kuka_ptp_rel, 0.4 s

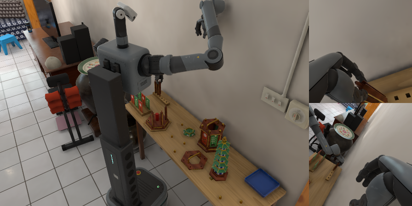R joints 69 83 -29 106 120 -86 -18, 521 -222 750, 1 -1 -100, 40 92 0, 38, tips 17 20 123, 26 74 125, 6 74 124, -13 40 67. L joints 26 39 -54 74 15 -39 56, 622 232 181, 0 0 -100, -100 1 0, 1, tips 15 -34 123, 25 -60 124, 6 -44 66, -13 -42 58. Torso joints 925. Base. Camera -812 -994 1345, 60 54 -59, 65 -76 -4

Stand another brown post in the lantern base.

R: PTP_REL {A1 0.07, A2 -0.23, A3 -0.14, A4 -0.30, A5 -0.15, A6 -0.08, A7 -0.13}
R: GRIP(38.2)
L: PTP_REL {A1 -9.96, A2 7.70, A3 0.94, A4 21.78, A5 -5.70, A6 -5.76, A7 0.86}
L: GRIP(0.0)
L: SET_middle({middle_x 0.0, middle_y -1.0, middle_z -1.6})
L: SET_ring({ring_x -0.2, ring_y -1.2, ring_z -1.4})
